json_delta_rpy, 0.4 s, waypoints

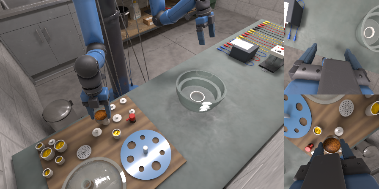R 439 -468 113, 13 -12 -98, -67 -74 1, 57. L 509 209 184, 39 0 -92, 0 -100 0, 94. Base. Camera 850 -601 663, -49 44 -75, 71 70 -5

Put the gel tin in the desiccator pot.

{"right": {"position": {"x": 65.5, "y": 139.8, "z": 20.2}, "rotation": {"roll": 0.2, "pitch": -0.5, "yaw": 12.2}, "grip": 0.54}, "left": {"position": {"x": -0.2, "y": 0.0, "z": 0.1}}, "base": {"forward": 0.0, "left": 0.1, "turn_left": 0.0}}
